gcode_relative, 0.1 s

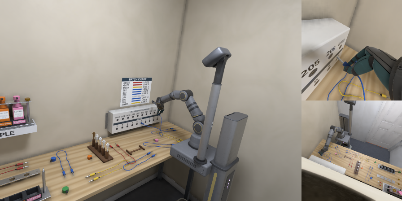R 604 -114 191, 37 0 -93, 0 -100 0, 4, tips 17 27 105, 13 48 106, 5 38 53. Base. Camera -513 1120 777, 69 -68 -26, -67 -73 11

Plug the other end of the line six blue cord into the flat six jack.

G91 G1 X0.0 Y0.0 Z0.0 A0.0 B0.0 C0.0 S0.0
